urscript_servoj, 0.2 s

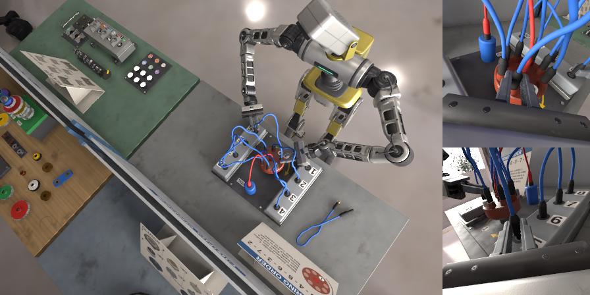R joints -1 62 -36 115 13 12 -147, 419 -161 99, 68 73 -11, 73 -68 1, 16. L joints 92 46 -124 118 -19 -29 -73, 480 51 135, 65 -65 -40, -71 -70 -1, 17. Torso joints 473. Base. Camera 878 301 1539, -17 -34 -92, -64 75 -16
servoj([-0.0228, 1.0737, -0.6201, 2.0053, 0.2201, 0.2108, -2.5722]) # right
rq_move(219) # right
servoj([1.6023, 0.7972, -2.1640, 2.0658, -0.3384, -0.4988, -1.2723]) # left
rq_move(217) # left
set_torso([0.473])
set_base([0.000, 0.000, 0.0000])

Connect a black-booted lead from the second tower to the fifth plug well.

servoj([0.0078, 1.0624, -0.6754, 1.9638, 0.2563, 0.2235, -2.6112]) # right
rq_move(255) # right
servoj([1.5717, 0.7811, -2.1608, 2.0350, -0.3491, -0.4873, -1.2626]) # left
rq_move(255) # left
set_torso([0.471])
